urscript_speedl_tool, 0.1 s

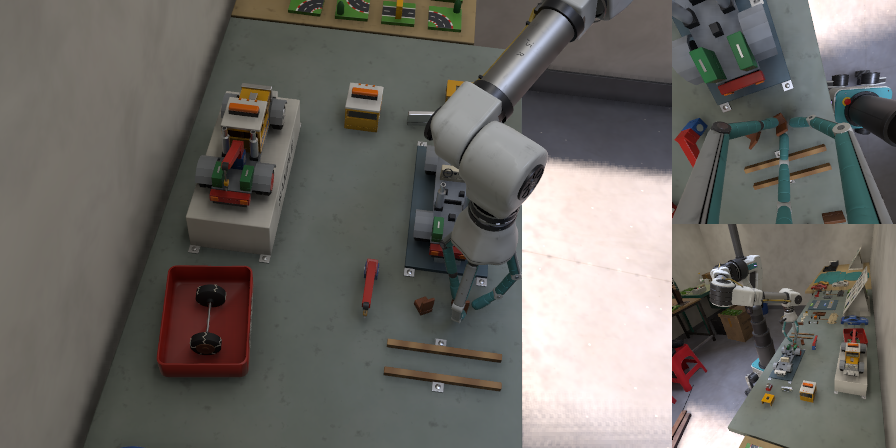R 218 991 633, 0 100 0, 55 0 -84, 19, tips 0 -17 200, 14 8 200, -14 8 199. Camera 1016, 3 79 61, 100 -3 0

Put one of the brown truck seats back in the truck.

speedl(in_tool([0.000, 0.000, 0.000, 0.00, 0.00, 0.00]), a=5)
rq_move(232)
set_thumb([0.000, 0.036, 0.006])
set_index([-0.036, -0.014, 0.005])
set_middle([0.029, -0.024, 0.000])
